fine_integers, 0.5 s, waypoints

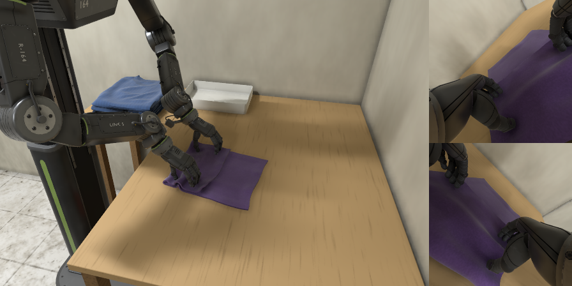R 357 -76 18, 4 0 -100, 100 -3 4, 48, tips 13 9 104, 18 70 105, 4 70 105, -10 70 102, -23 72 92. L 383 85 20, 9 -1 -100, -99 6 -9, 54, tips 13 -6 104, 18 -73 105, 3 -73 105, -11 -74 103, -24 -75 92. Base. Camera 610 -766 612, -19 82 -54, 97 23 0
35705,-7578,1789,22306,21691,522,4813,1262,916,10426,1761,6995,10543,356,6984,10520,-1018,7017,10241,-2300,7199,9188,38306,8457,2007,-21090,22427,-1117,5412,1257,-595,10450,1770,-7278,10518,304,-7255,10512,-1090,-7360,10256,-2350,-7450,9190,0,0,0

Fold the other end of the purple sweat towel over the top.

35798,-7584,1581,22418,21797,153,4829,1263,740,10476,1759,7144,10543,354,7125,10566,-1022,7068,10241,-2304,7351,9188,38285,8443,1849,-21063,22411,-1132,5326,1258,-665,10463,1766,-7298,10517,306,-7275,10514,-1086,-7380,10256,-2332,-7371,9191,-24,-13,-9
